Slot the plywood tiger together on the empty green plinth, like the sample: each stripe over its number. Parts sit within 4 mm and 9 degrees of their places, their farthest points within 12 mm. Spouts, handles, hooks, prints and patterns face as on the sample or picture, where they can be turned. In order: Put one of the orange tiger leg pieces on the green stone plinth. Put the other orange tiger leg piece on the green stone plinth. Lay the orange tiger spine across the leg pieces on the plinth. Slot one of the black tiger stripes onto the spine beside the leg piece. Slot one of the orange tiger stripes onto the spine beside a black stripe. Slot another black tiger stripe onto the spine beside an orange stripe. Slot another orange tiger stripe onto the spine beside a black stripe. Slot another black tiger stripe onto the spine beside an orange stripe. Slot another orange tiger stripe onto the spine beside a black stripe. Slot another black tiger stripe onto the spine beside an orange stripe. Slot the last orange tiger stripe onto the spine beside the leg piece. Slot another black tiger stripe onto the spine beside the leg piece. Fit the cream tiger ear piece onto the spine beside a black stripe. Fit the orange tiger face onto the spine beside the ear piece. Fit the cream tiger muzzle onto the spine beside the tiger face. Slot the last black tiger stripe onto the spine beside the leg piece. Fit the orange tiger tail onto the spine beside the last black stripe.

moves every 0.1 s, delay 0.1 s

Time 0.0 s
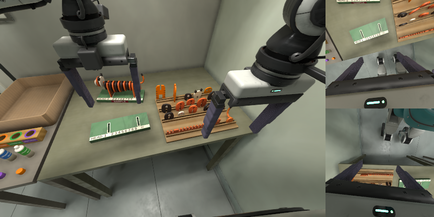C546 R545572294500600500401500489128e608483259 L465565316500600500599500511128e401509279 E494547

hold
R500497500 L500497500
R500490500e500491500 L500490500e500491500
R500483500e500482501 L500483500e500482500
R500481500e500478501 L500481500e500479500
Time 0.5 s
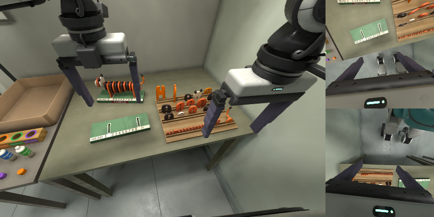C546 R545572294500600500401500489128e608482259 L465564316500600500599500511128e401509278 E494547

R500486500e500483501 L500485500e500484500
R500493500e500492501 L500493500e500492500
hold
hold
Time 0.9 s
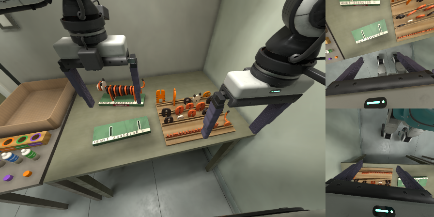C546 R545572294500600500401500489128e608483260 L465565316500600500599500511128e400509279 E494547

R500499500
hold
hold
B500500492
B500500475
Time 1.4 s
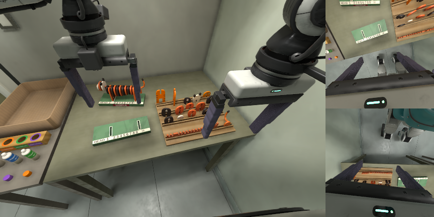C546 R545572294500600500401500489128e609483259 L465565316500600500599500511128e401509279 E494547

R501500500 B500500460
L502499500 B500500455
B500500462
L500500500 B500500478
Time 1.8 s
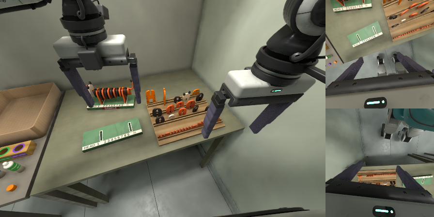C546 R545572294500600500401500489128e609483258 L465565316500600500599500511128e401509280 E494547

B505500494
L498500500 B518500501
B533500502
L500502503 B540500501
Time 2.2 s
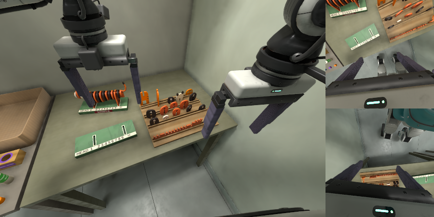C546 R545572294500600501401500489128e608483263 L465565316500600501599500511128e400509282 E494547

B535500500
B521500500
B506500503
B498500511
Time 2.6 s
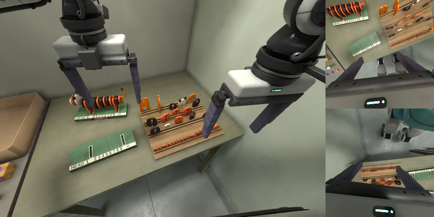C547 R545572294500600500401500489128e608483259 L465565316500600500599500511128e401509278 E494547

B497500524
R499500501 B499500537
L498501501 B500500547
R499500501 B501500556
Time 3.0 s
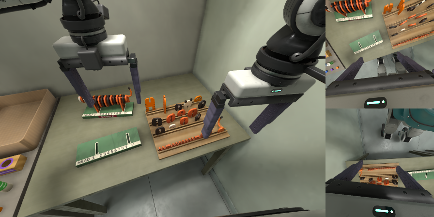C546 R545572294500600500401500489128e607483262 L465565316500600500599500511128e399509276 E494547

R499500500 B501500564
R499500500 B500500570
L499500500 B500500574
B500500575
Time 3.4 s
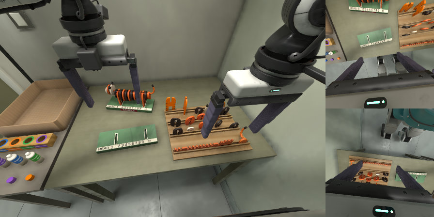C546 R545572294500600500401500489128e607482263 L465565316500600500599500511128e398509275 E494547

B500500573
B500500569
B500500564
B500500557
